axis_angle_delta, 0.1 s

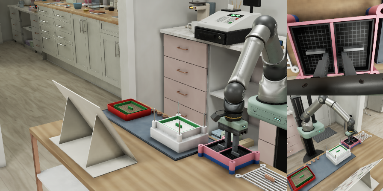R 578 248 46, 0 -1 -100, 0 -100 1, 26. Base. Camera 1654 1273 771, -52 -79 -33, -83 56 -2

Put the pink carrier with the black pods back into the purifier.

position: 0.0 0.0 -0.1; gripper: 0.0
base: 0.0 0.0 0.0
